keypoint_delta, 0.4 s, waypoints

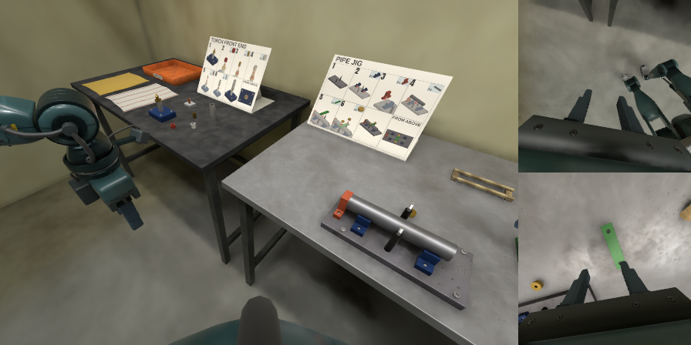R 609 416 279, 2 100 2, 70 0 -71, 56. L -254 350 273, 0 100 0, 76 0 -65, 46. Base. Head 0 41. Camera 1335, 0 66 75, 100 0 0

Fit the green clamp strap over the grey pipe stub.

R534504495489500487506500507 L500500500 B500500500
